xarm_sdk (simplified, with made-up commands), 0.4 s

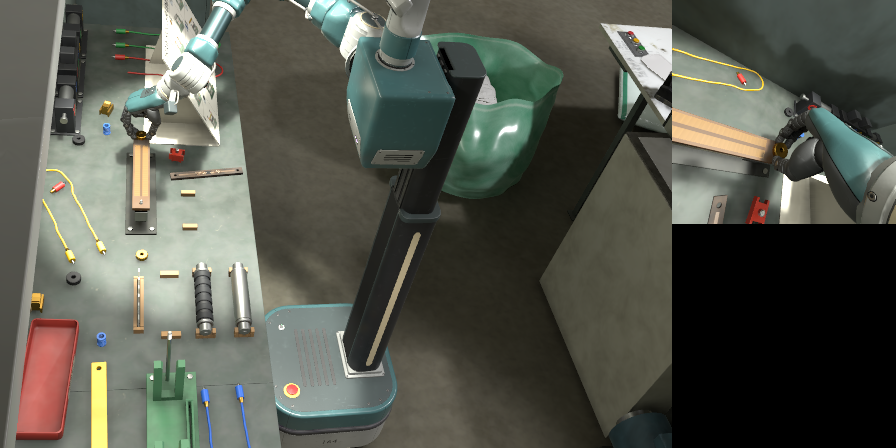R 541 -218 94, -1 -1 -100, 96 -28 0, 18, tips 16 30 124, 24 63 126, 6 63 125, -10 40 62, -21 39 56. Base. Camera 574 1259 1389, -25 -65 -72, -97 18 18
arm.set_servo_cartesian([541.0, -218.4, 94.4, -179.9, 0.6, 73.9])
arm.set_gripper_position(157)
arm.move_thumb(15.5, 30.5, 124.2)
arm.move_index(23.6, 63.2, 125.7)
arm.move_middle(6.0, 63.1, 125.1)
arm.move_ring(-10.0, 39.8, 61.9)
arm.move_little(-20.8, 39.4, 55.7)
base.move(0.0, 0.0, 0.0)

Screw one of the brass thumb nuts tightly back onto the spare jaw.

arm.set_servo_cartesian([543.5, -217.9, 94.8, -179.9, 0.1, 26.3])
arm.set_gripper_position(28)
arm.move_thumb(17.2, 48.8, 118.5)
arm.move_index(21.9, 52.3, 122.6)
arm.move_middle(5.8, 55.3, 122.3)
arm.move_ring(-9.9, 40.8, 58.0)
arm.move_little(-20.8, 39.8, 52.8)
base.move(0.0, -0.1, 0.0)
